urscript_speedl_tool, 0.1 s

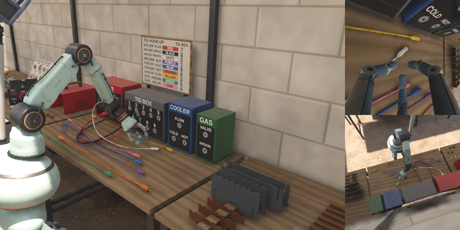R -161 713 1637, 66 74 -13, 21 -35 -91, 29, tips 0 -23 147, 20 11 147, -20 12 147. Base. Camera 782, 0 33 94, 100 -1 0

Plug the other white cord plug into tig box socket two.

speedl(in_tool([0.049, -0.009, 0.129, 0.00, 0.00, 0.00]), a=5)
rq_move(201)
set_thumb([0.000, 0.000, 0.000])
set_index([0.000, 0.000, 0.000])
set_middle([0.000, 0.000, 0.000])
set_base([0.000, 0.000, 0.00])
